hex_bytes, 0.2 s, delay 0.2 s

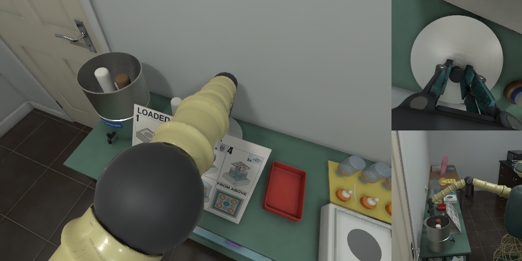R 92 668 467, 0 100 -1, -94 0 34, 29. Camera 715, 0 83 56, 100 0 0

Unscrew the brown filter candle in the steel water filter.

7F97FA7FB800800800688
